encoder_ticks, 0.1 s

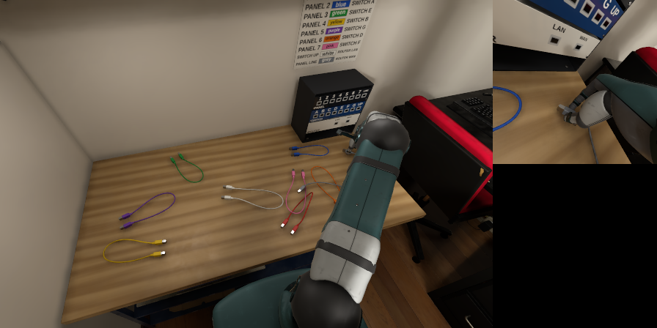R joints 43 62 69 12 11, 607 -484 820, 9 7 -99, 61 -79 0, 2, tips 15 34 125, 16 59 126, 6 44 74. Torso joints 613. Base. Head -15 49. Camera 16 153 1562, 64 -17 -75, -26 -97 0
2540,2748,2829,2186,2175,2,15,34,125,16,59,126,6,44,74,613,0,0,2048,1879,2602

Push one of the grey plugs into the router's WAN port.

2539,2748,2829,2186,2175,0,15,38,124,16,55,125,6,44,71,613,0,0,2048,1880,2602
